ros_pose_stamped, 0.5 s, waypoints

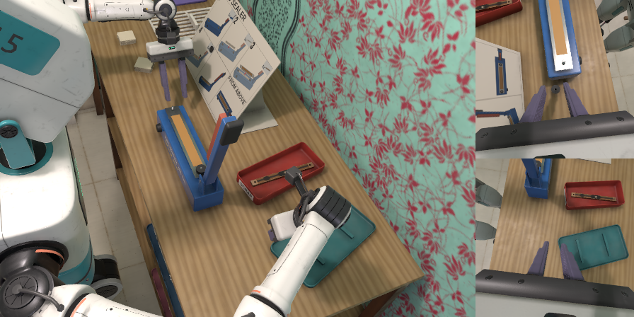R 539 -177 164, 0 38 -93, 100 0 0, 29. L 462 402 84, 1 -38 -93, -100 -3 0, 42. Base. Camera 183 -594 1028, 30 57 -76, 93 -36 10
right_pose: {position: {x: 0.5393, y: -0.1772, z: 0.1638}, orientation: {x: -0.693, y: -0.695, z: -0.136, w: 0.135}}
right_gripper: {position: 0.0288}
left_pose: {position: {x: 0.4618, y: 0.4021, z: 0.0838}, orientation: {x: 0.706, y: -0.682, z: 0.137, w: 0.134}}
left_gripper: {position: 0.0423}
base: {forward: 0.0000, left: 0.0000, turn_left: 0.000}

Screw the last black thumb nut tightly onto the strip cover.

right_pose: {position: {x: 0.5393, y: -0.1774, z: 0.1637}, orientation: {x: -0.693, y: -0.695, z: -0.136, w: 0.135}}
left_pose: {position: {x: 0.4621, y: 0.4015, z: 0.0604}, orientation: {x: 0.706, y: -0.683, z: 0.136, w: 0.131}}
base: {forward: -0.0001, left: -0.0001, turn_left: 0.000}
